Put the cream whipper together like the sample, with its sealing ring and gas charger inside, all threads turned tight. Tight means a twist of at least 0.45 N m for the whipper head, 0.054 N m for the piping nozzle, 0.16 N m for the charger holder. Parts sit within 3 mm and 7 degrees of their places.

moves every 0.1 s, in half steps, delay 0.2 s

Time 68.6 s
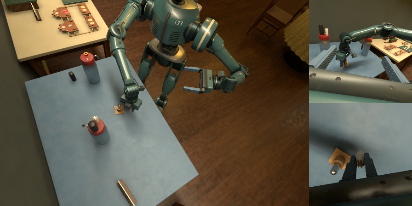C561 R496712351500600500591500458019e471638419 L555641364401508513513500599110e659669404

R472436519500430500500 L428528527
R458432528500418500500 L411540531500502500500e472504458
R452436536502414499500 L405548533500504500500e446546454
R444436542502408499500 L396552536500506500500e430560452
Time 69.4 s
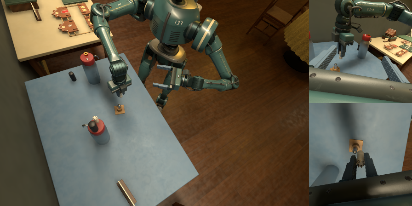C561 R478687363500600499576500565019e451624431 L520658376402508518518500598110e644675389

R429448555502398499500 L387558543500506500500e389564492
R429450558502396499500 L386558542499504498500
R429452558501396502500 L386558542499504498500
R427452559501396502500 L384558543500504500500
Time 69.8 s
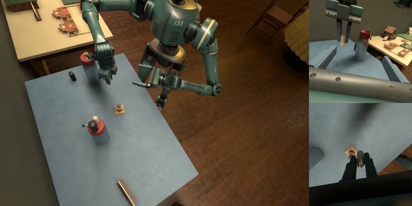C561 R465676374500600500518500598019e438619445 L498669384403508522522500598110e622688384

R428454561500396500500 L384558543500504500500
R427458562500396500500e469492568 L384556543
R427460562501398502500 L384554543502500499500
R434466559501406502500 L392550539
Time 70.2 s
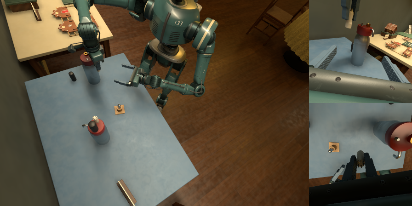C561 R447665389500600499436501576019e428618459 L470683394404508525526500597110e598697387

R442476552500418500500 L405542533
R459490538500438500500 L430528526
R477502522501462502500 L453516516
R491508511501480502500 L477508507
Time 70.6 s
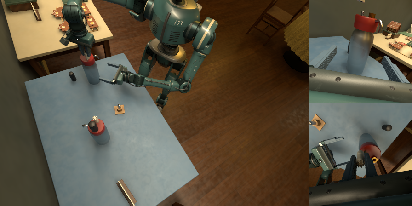C561 R433658401500600499402501521019e423618473 L449693402404508525525500597110e577699394

L491504502500500500500
hold
hold
hold
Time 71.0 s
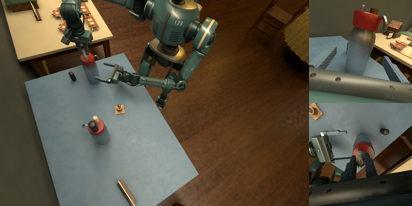C561 R431659403500600500400500508019e422620476 L444694404404509525525500597110e571699396

hold
L490502503
L475504508500500500497
L452506515
L435508519500500500493
L430508520
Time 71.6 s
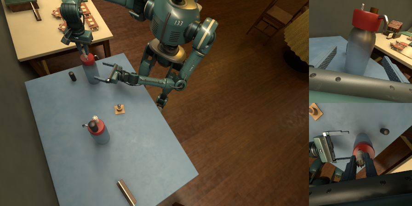C561 R431659403500600500400500508019e422620476 L441695404404509525525500597109e568699397

L439508518500500500497
L456504513
L474502506
L488502502
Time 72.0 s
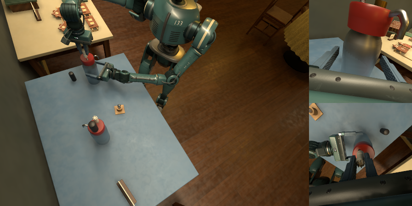C561 R431659403500600500400500508019e422620476 L427696408404508525525500597099e555695403

hold
hold
L500500500500500500469
hold
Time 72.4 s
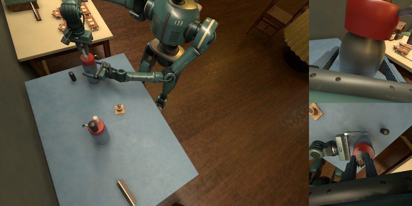C561 R431659403500600500400500508019e422620476 L424697409404508525525500597099e551693406

hold
hold
hold
hold
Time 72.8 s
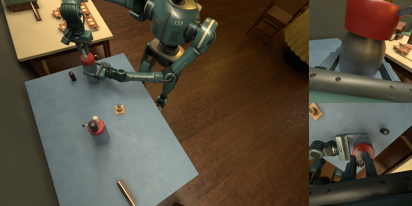C561 R431659403500600500400500508019e422620476 L424697409404508525525500597079e551693406

hold
hold
R504510502500496500500
R507518505500494500500
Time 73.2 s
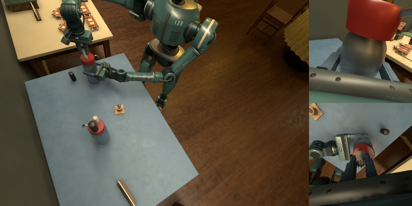C561 R431659403500600500400500508019e422620476 L424697409404508525525500597079e551693406

R504520505500496500500
R501518502
R500516500500502500500
R500514500500510500500
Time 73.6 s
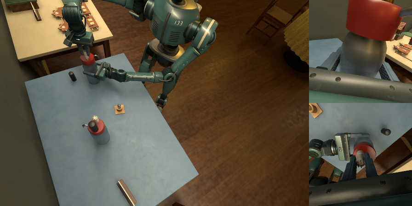C561 R432662403500600500400500505019e422621477 L424697409404508525525500597079e551693406

R500508500500542500500
R500504500502578499500e501492502
R500504500502600499500
R500504500500612500500
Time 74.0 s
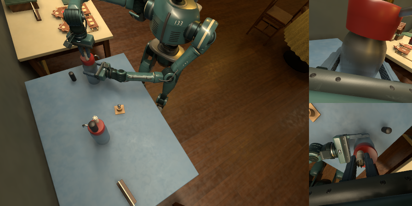C561 R432665403500600500402500519019e421622477 L424697409404508525525500597079e551693406

R500504500500616500500
R498504501500616500500e501494502
R500502500500616500500
R500502500500616500500
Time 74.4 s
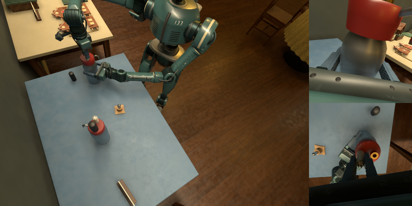C561 R432665403500600500445500584019e422621477 L424697409403508525525500597079e551693406

R500502500500618500500e503488503
R500502500500616500500
R500502500500614500500
R500502500500616500500
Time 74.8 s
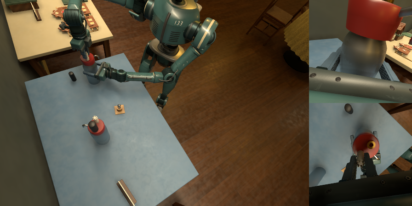C561 R432665403500600500530500596019e422619477 L424697409403508525525500597079e551693406

R500502500500616500500e503488500
R500500500500616500500
R500500500500614500500
R500500500500616500500
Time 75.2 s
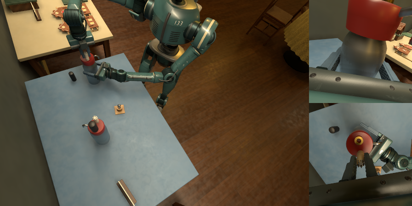C561 R432665403500600500592500539019e423617478 L424697409403508525525500597079e551693406

R500500500500616500500
R498500501500614500500e504486499
R498500501500614500500
R500500500500616500500
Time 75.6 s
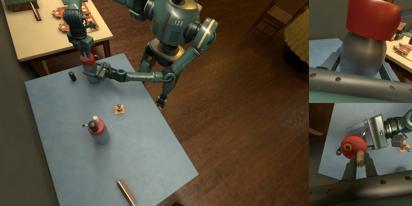C561 R432665403500600500589500455019e423616478 L424697409403508525525500597079e551693406

R500502500502616499500
R500502500502616499500e504486499
R498500501500616500500
R498500501500616500500
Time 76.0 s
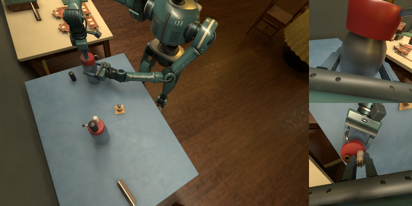C561 R432665403500600500523500403019e424613478 L424697409404508525525500597079e551693406

R498502501502614499500
R500502500502610499500e506486498
R500502500502592499500
R498500501502566499500
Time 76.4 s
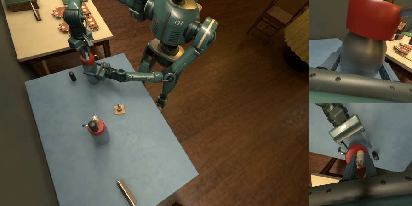C561 R432665403500600499440500420019e424611478 L424697409404508525525500597079e551693406

R498500501502536499500
hold
R500502500500502500500
hold
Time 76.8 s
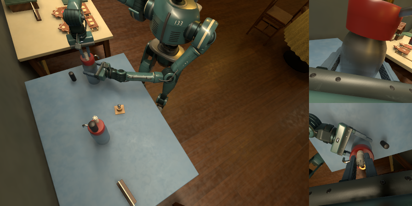C561 R432665403500600500409500458019e425609478 L424697409404508525525500597079e551693406

hold
R500500500500500500511
hold
hold
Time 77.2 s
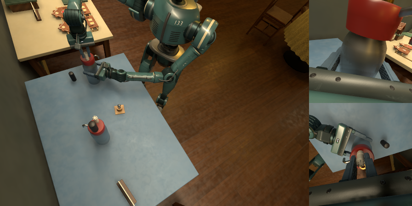C561 R432665403500600500408500461019e425609478 L424697409404508525525500597079e551693406

R500500500
R500500500500496500500
R500500500500476500500
R500500500500452500500
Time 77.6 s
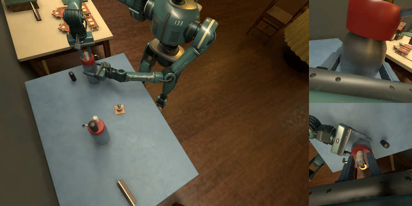C561 R432665403500600500408500461030e425609478 L424697409404508525525500597079e551693406

R498500501500424500500
R498500501500400500500
R500500500500390500500e497508500
R500500500500388500500
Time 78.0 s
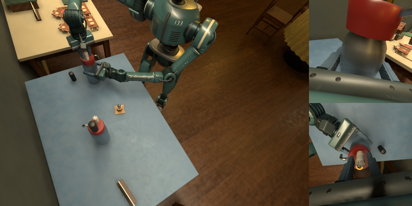C561 R432665403500600500427500431030e425610478 L424697409404508525525500597079e551693406

R500500500500388500500
R500500500500388500500
R500500500498390501500e498506501
R501500502498388501500
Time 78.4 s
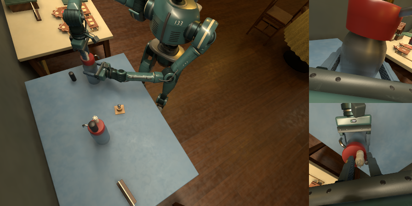C561 R432665403500600500503500400030e424613478 L424697409404508525525500597079e551693406

R501500502500388500500
R498502501500388500500
R497500500500388500500e497508500
R500500500500388500500
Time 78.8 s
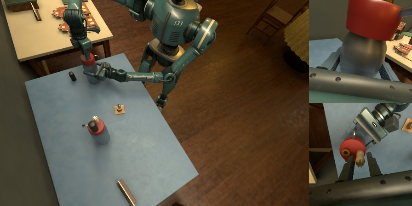C561 R432665403500600500576500435030e423615478 L424697409404508525525500597079e551693406

R502500499500388500500
R500500500500388500500e498506501
R500500500500388500500
R501500502500388500500
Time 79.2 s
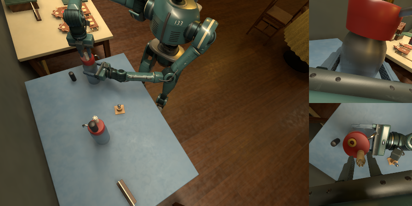C561 R432665403500600500599500514030e423617477 L424697409404508525525500597079e551693406

R501500502500388500500
R500500500500388500500e498504501
R500500500500388500500
R500500500500392500500
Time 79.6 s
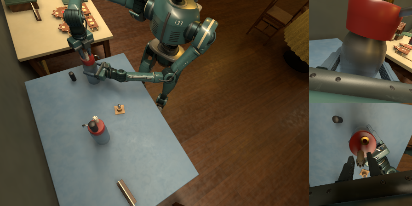C561 R432665403500600500555500583030e422619477 L424697409404508525525500597079e551693406

R498500501500412500500
R500500500500436500482
R500500500500466500500
R500500500500490500500
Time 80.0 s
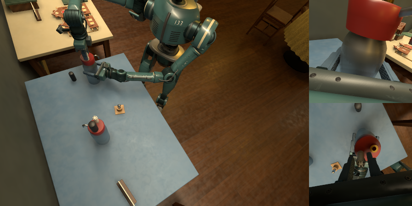C561 R432665403500600500482500598030e422620477 L424697409404508525525500597079e551693406

hold
R500500500500504500500
R500500500500524500500e501494502
R500500500500548500500
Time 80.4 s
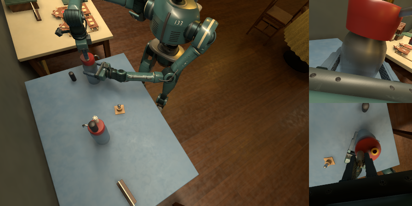C561 R432665403500600500467500594019e422621477 L424697409404508525525500597079e551693406

R500500500500578500504
R500500500500600500500
R500500500500610500500e503488503
R500500500500612500500
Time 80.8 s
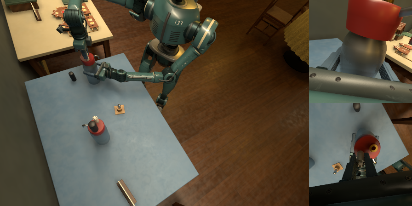C561 R432665403500600500502500600019e422620477 L424697409404508525525500597079e551693406

R500500500500612500500
R500500500500612500500
R500500500500614500500e503488503
R500500500500612500500
